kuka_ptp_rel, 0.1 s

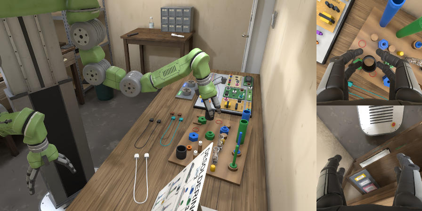R joints -15 -54 55 111 122 146 51, 273 -146 794, 0 0 -100, 9 100 0, 126, tips 18 -74 147, 18 74 147, -18 74 147, -18 -74 147. L joints 32 4 58 59 129 126 -118, 526 509 904, 23 27 -94, 77 -64 0, 29, tips 18 23 147, 18 -22 146, -18 -26 148, -18 26 148. Torso joints 645. Base. Camera 959 -232 1427, -63 58 -51, 69 72 -3

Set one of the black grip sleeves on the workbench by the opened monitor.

R: PTP_REL {A1 0.03, A2 0.04, A3 0.03, A4 -0.08, A5 -0.01, A6 0.02, A7 -0.04}
L: PTP_REL {A1 2.29, A2 -2.85, A3 2.41, A4 1.35, A5 -1.25, A6 2.00, A7 -2.03}
L: GRIP(29.8)
L: SET_middle({middle_x 0.0, middle_y 1.2, middle_z -0.6})
L: SET_ring({ring_x 0.0, ring_y -2.0, ring_z -1.2})
